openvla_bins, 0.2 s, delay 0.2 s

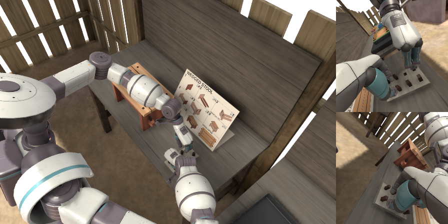R 40 274 1350, 19 48 85, -54 -68 50, 9, tips 21 37 153, 23 79 155, 9 54 93. L 83 197 1406, 1 61 79, -67 -58 46, 9, tips 21 -37 153, 23 -79 155, 9 -54 93. Base. Camera 1323, 0 -61 -79

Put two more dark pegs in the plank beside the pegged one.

128 131 132 128 128 128 20 128 128 128 128 128 128 128 128 128 127 131 132 128 128 128 20 128 128 128 128 128 128 128 128 128 128 128 128
